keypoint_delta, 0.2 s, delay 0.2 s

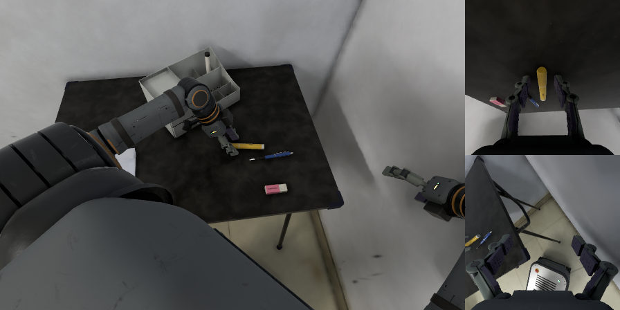R 428 559 254, -12 79 61, 81 43 -40, 106. L 2 623 421, 42 91 -1, 4 0 100, 46. Camera 1400, 0 86 52, 100 0 0

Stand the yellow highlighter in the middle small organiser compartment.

R500500500500500500500500500 L500499500498501454501501547
